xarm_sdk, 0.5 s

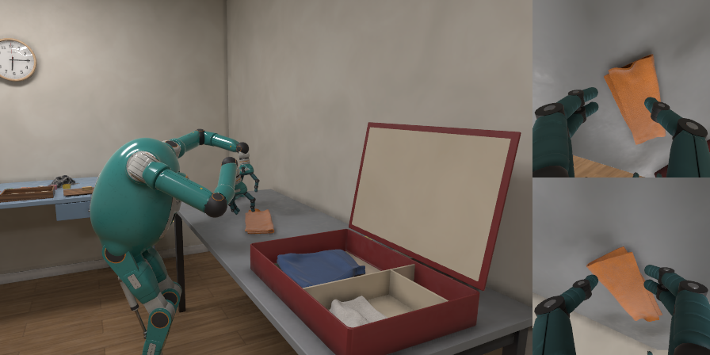R 452 -16 121, 27 20 -94, -89 41 -17, 64, tips 0 -41 146, 12 40 147, -12 40 147. L 475 335 136, 14 -16 -98, 91 -38 20, 65, tips 0 42 146, 12 -40 147, -12 -40 147. Base. Camera 460 -1800 608, 5 98 -18, 100 -5 0
right.set_servo_cartesian([451.7, -15.8, 121.1, -169.5, 16.9, -111.7])
right.set_gripper_position(434)
right.move_thumb(0.0, -41.4, 145.8)
right.move_index(11.5, 40.1, 146.8)
right.move_middle(-11.5, 40.1, 146.9)
left.set_servo_cartesian([475.5, 334.9, 135.9, 168.6, 5.4, 66.3])
left.set_gripper_position(438)
left.move_thumb(0.0, 41.7, 146.0)
left.move_index(11.5, -40.2, 147.0)
left.move_middle(-11.5, -40.3, 147.1)
base.move(0.0, 0.0, 0.0)

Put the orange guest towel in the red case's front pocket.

right.set_servo_cartesian([454.7, -0.8, 147.7, -174.1, 14.9, -127.4])
right.set_gripper_position(536)
right.move_thumb(0.0, -49.0, 145.8)
right.move_index(11.5, 48.1, 146.8)
right.move_middle(-11.5, 48.1, 146.9)
left.set_servo_cartesian([493.8, 317.3, 166.7, 174.4, 2.0, 51.8])
left.set_gripper_position(538)
left.move_thumb(0.0, 49.2, 145.6)
left.move_index(11.5, -48.1, 147.0)
left.move_middle(-11.5, -48.2, 147.1)
base.move(0.0, -0.1, 0.0)
